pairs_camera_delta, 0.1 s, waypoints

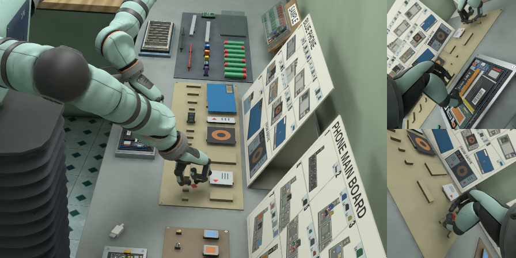R -1 124 1416, -5 86 51, 95 -11 28, 1, tips 14 29 91, 16 48 92, 5 37 54. L -113 -23 1589, -10 85 52, -96 -21 16, 17, tips 14 -19 91, 14 -60 92, 5 -36 62. Base. Camera 853, 5 -86 -52

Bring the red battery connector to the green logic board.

R: position x=-66 y=-72 z=+87 rotation rx=-0.5 ry=+7.5 rz=+4.5 grip=-1 thumb thumb_x=+1 thumb_y=+5 thumb_z=-2 index index_x=+1 index_y=-5 index_z=-2 middle middle_x=+0 middle_y=+1 middle_z=-1 | L: position x=+105 y=-18 z=+43 rotation rx=-3.2 ry=+36.6 rz=+21.5 grip=+1 thumb thumb_x=+0 thumb_y=+1 thumb_z=-1 index index_x=+0 index_y=-1 index_z=+0 middle middle_x=+0 middle_y=+0 middle_z=+0
